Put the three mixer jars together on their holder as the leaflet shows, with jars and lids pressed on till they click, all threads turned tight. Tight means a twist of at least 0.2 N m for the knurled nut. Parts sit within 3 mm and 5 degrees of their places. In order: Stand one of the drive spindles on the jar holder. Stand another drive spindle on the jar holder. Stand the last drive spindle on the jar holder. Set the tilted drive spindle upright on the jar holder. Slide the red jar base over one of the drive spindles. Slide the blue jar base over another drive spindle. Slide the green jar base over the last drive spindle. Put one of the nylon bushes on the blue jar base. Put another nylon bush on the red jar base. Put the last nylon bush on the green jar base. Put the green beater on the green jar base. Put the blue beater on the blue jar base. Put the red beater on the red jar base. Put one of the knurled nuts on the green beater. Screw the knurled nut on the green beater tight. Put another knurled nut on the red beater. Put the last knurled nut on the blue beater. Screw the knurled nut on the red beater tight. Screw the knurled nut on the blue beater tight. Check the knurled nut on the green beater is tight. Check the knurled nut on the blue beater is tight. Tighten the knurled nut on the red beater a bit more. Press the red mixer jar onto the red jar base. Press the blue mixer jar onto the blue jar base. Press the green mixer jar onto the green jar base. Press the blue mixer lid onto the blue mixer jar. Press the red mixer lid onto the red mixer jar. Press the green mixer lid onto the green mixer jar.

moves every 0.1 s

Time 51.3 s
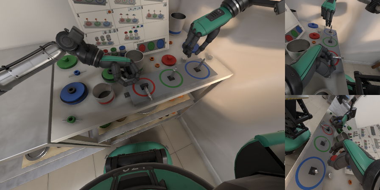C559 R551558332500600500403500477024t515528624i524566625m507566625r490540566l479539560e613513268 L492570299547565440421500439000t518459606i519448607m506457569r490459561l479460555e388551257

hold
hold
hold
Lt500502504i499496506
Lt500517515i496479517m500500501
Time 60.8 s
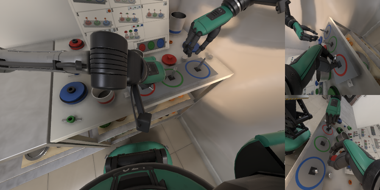C559 R551557332500600500403500477024t515528624i524566625m507566625r490540566l479539560e613513268 L504567300487594533409502458000t515464624i516443626m507455563r490457556l478459551e403530277

L495495509475498487500i503515494
L495495509474498487500
L496496509474498487500
L496497509475498487500
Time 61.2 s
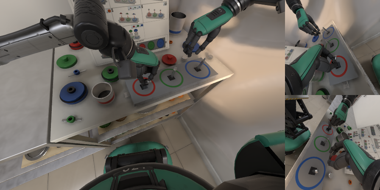C559 R551557332500600500403500477024t515528624i524566625m507566625r490540566l479539560e613513268 L503566302502600500411502455000t515464624i517443626m507455563r490457556l478458551e398535273

L496498509476498487500
L496499509477498488500
L496500507479498489500
L496501506481498490500
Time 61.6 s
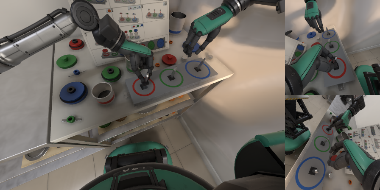C559 R551557332500600500403500477024t515528624i524566625m507566625r490540566l479539560e613513268 L502565305522590463413502451000t515464624i517443626m507455563r490457556l478458551e398542271

L497501505484499492500
L498502504486499493500
L499502503490499495500e502505500
L499502502494499497500
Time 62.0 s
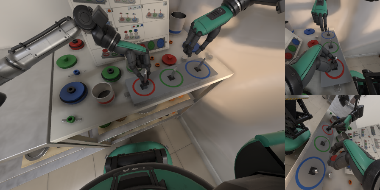C559 R551557332500600500403500477024t515528624i524566625m507566625r490540566l479539560e613513268 L501565306531579447414500450000t515464624i517443626m507455563r490457556l478458551e399546270

L499500501497500499500
L500500500
Lt502487495i501513495
Lt502491497i501509497
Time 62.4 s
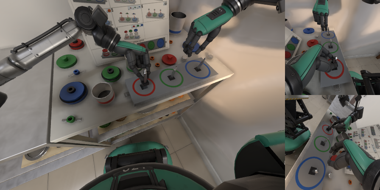C559 R551557332500600500403500477024t515528624i524566625m507566625r490540566l479539560e613513268 L501565306532576444414500450000t515464624i516443626m507455563r490457556l478458551e400547271

Lt502493498i501507498m500500501
Lt501493498r500501501l500500501
Lm500501502
L500502499501501500500
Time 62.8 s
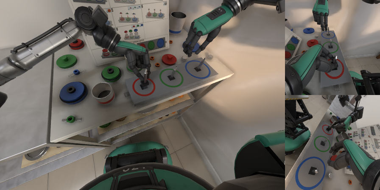C559 R551557332500600500403500477024t515528624i524566625m507566625r490540566l479539560e613513268 L501565306532576444414500450001t516464624i516442626m507455564r490458557l478458552e400547271

L499506499501502501500
L499508499502502502500
L499507499502502501500
L500504498
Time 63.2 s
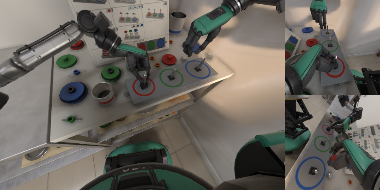C559 R551557332500600500403500477024t515528624i524566625m507566625r490540566l479539560e613513268 L500568306530578445412500452000t516464624i516442626m507456565r490458557l478458552e400547270

L500502499
hold
hold
L499500500501502499500
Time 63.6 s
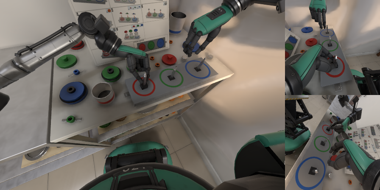C559 R551557332500600500403500477024t515528624i524566625m507566625r490540566l479539560e613513268 L500569305530578445412500452000t516464624i516442626m507456565r490458557l478458552e400548270

L499501500502503498500
L500503500502502498500
L500504500
L500504500
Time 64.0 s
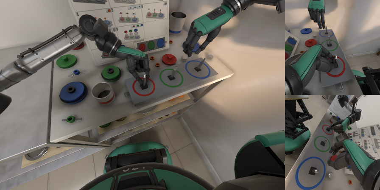C559 R551557332500600500403500477024t515528624i524566625m507566625r490540566l479539560e613513268 L500570306530579446411503455000t516464624i516442626m507456565r490458557l478458552e400549270

L500505500
L500505500
L500504500i501509497r500500501
L499504500t500491497i501510496r500499500
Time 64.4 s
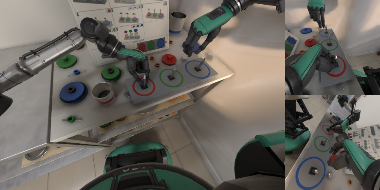C559 R551557332500600500403500477024t515528624i524566625m507566625r490540566l479539560e613513268 L500572306530579446411503455000t516464624i516442626m507456565r490458557l478458552e400550270

L499503500t501489497i502511496m500499499
Lt501487496i502512496r500499499l500500499
Lt501486495i502513495m500499498
Lt501489497i501511497m500500499
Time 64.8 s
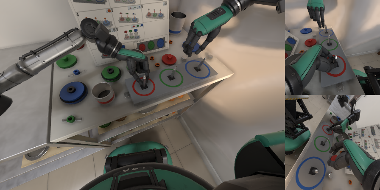C559 R551557332500600500403500477024t515528624i524566625m507566625r490540566l479539560e613513268 L500572306530580447411503455000t516464624i516443626m507455564r490457557l478458551e400550270

L499500500499499500500t500497499i501504499m500501500
L500498500500498500500t500501500i501500500r500500501l500500501
L500497500500498500500t500502500i500499500m500500501
Lt500502500i500498500
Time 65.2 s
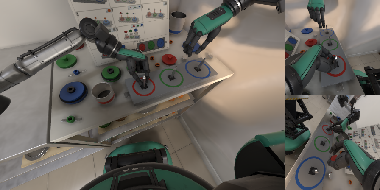C559 R551557332500600500403500477024t515528624i524566625m507566625r490540566l479539560e613513268 L500572306530580448411503454003t515466625i516441626m507455564r490457557l478458552e399549269

L500498499t500502500i499498500
L500496499t500505500i499494499m500500502r500501501l501500501
L500486500t500506500i499493499m500501505r500502503l500500503
L500473500m499500504r500500504l501502505
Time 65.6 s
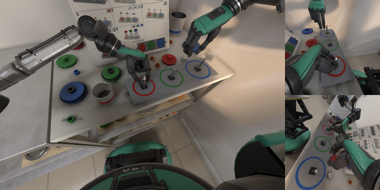C559 R551557332500600500403500477024t515528624i524566625m507566625r490540566l479539560e613513268 L500569306530580448412503453010t515470625i515436625m507456566r490458559l478459553e399548270

L499458500501499500500m499501506r500502506l500501503e499479506
L495449500502498501500m500501505
L483454503505494503500m500501504r500501503l500500502
L470469507508490505500m500500502r500500502
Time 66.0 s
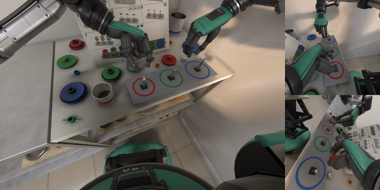C559 R551558332500600500403500477024t515528624i524566625m507566625r490540566l479539560e613513268 L497551307531582453414503450013t515473624i515433625m506457573r490460565l478460557e397540271

L455484513511487506500
L446495516511486508500l500500501
L441500517511486509500m500500501e470488467
L441500517511486509500l501501501e473488466
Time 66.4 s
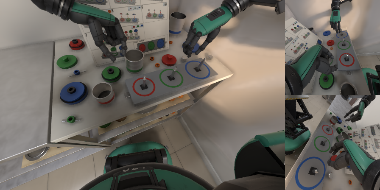C559 R551558332500600500403500477024t515528624i524566625m507566625r490540566l479539560e613513268 L476548314529592473425504434013t515473624i515433625m506457574r490460566l478460559e385534259

L441501518510486509500e477490467
L442501518510486510500
L442502519509486511500
L443502520509486511500
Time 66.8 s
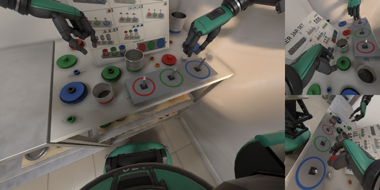C559 R551557332500600500403500477024t515528624i524566625m507566625r490540566l479539560e613513268 L454548322521597490438506422013t515473624i515433625m506457574r490460566l479461559e376530246

L445504525508487511500
L447506531506488510500
L452509538503491507500
L456512545501493504500e507501516
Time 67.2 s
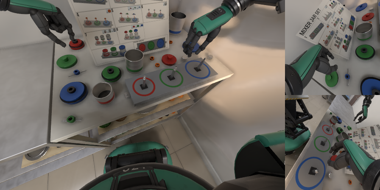C559 R551557332500600500403500477024t515528624i524566625m507566625r490540566l479539560e613513268 L428551336507600503454506412013t515473624i515433625m506457574r490460566l479461559e375530243

L463514551500492503500
L469515555499491503500
L475516558499490503500
L478517558499490503500
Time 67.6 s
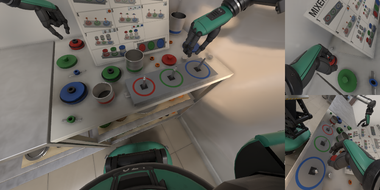C559 R551557332500600500403500477024t515528624i524566625m507566625r490540566l479539560e613513268 L413557359503600501465503406013t515473624i515433625m506457574r490460566l479461559e383531257

L482516553499491503500
L485514546500493503500
L491515531501495502500
L496517517501497501500
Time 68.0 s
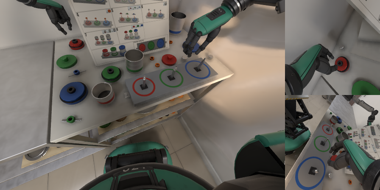C559 R551557332500600500403500477024t515528624i524566625m507566625r490540566l479539560e613513268 L406564377500600500475500403013t515473624i515433625m506457574r490460566l479461559e396530272

L499514507
L501509503
L501504500
hold
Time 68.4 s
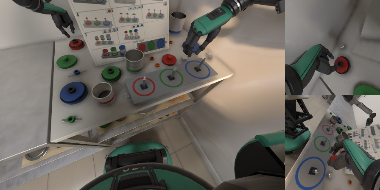C559 R551557332500600500403500477024t515528624i524566625m507566625r490540566l479539560e613513268 L406569379500600500476500403013t515473624i515433625m506457574r490460566l479461559e398532273

hold
hold
Lt500504501i500495502m500500504
Lt499516502i501483502m499495521
Lt500529501i504471501m497473543
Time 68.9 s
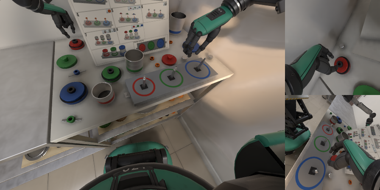C559 R551557332500600500403500477024t515528624i524566625m507566625r490540566l479539560e613513268 L406569379500600500476500403017t515475625i515429627m506457577r490460566l479461559e398532273

Lt500533498i508469498m498446544
Lt501524496i506479496m499448526
Lt500512497i505491497m503463506
hold
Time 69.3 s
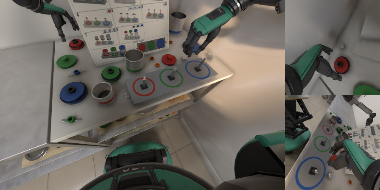C559 R551557332500600500403500477024t515528624i524566625m507566625r490540566l479539560e613513268 L406569379500600500476500403096t515511623i522398626m505400626r490460566l479461559e398532273

Li501496499
Lt500498501i501500500m501504500
L500500500500499500500t500492502i500506500m500511501e499496500
L500500500500498500500t500488501i500510500m500513500
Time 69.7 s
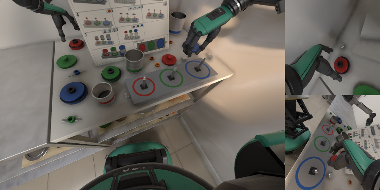C559 R551557332500600500403500477024t515528624i524566625m507566625r490540566l479539560e613513268 L406569379500600500476500403095t515510624i524400626m507400625r490460566l479461559e398531273

L500501499500499500500t500487501i500509499m500512500
L500503498500501500500i500509499m500512500
L501508497i500511500m500512500
L502513496t500497498i500512500m500512500
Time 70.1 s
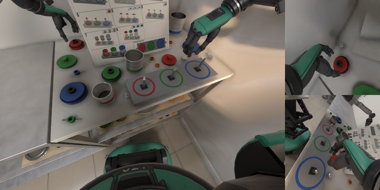C559 R551558332500600500403500477024t515528624i524566625m507566625r490540566l479539560e613513268 L406571378500600500476500403066t515496625i524414625m506416625r490460566l479461559e397532272

L502516497t500493499i500512500m500507500
L500514498t500490500i500505500m500505500
L500511499t500489500i500504500m500504500
L500508500t500499500m500502500
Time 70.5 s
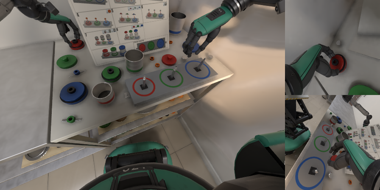C559 R551558332500600500403500477024t515528624i524566625m507566625r490540566l479539560e613513268 L407577378500600500476500403047t515487625i524424625m506425625r490460566l479461559e396535271

Lt500496499i500505499m500504499r500500498l500500499
L500504499t501490499i500507499m500506499r500500497l500500497
Lt501486498i499508499m500507498
Li499508499m500506498r500500497l501500497
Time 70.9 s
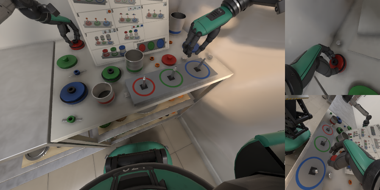C559 R551558332500600500403500477024t515528624i524566625m507566625r490540566l479539560e613513268 L407577378500600501476501403035t515481624i523431624m506431624r490460564l479461557e396535271

Lt501489498i499506499m500504499r500500497
L500502500499499500500t502486497i499508499m500505499l501499498
L499500499499498501500t502485497r500500497l500500498
Ll500500498
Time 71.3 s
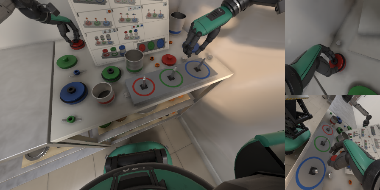C559 R551558332500600500403500477024t515528624i524566625m507566625r490540566l479539560e613513268 L407577378500600501478501403030t515478623i523432625m506434623r491460560l479460554e396535271

Lt502482496i499512498m499509498r499500497l500500498
Lt501487497i499511498m499508499l500499498
Lt501486497i499511498m500508499r500499498
Lt501484496i499511497m500508498l500499499
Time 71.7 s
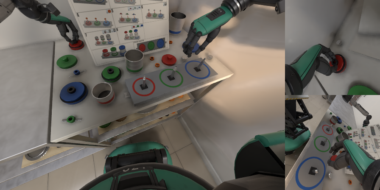C559 R551557332500600500403500477024t515528624i524566625m507566625r490540566l479539560e613513268 L406577377499600500478500402020t515473623i523437625m506439624r490460558l479460552e396535271

Lt502482495i499511497m500508498r500499499l500499499
Li499511497r499499499
L500499500
L501488499
L502475495500502499500t502481495r500498499
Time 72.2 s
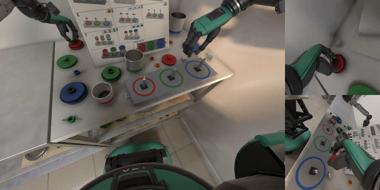C559 R551558332500600500403500477024t515528624i524566625m507566625r490540566l479539560e613513268 L407575377499600500478500402020t515473623i524438625m506439625r490458556l478459551e396534271

L506468484500506499500
L510470470500509499500
L514474457500511499500e471496469
L518478448500512499500e469496463
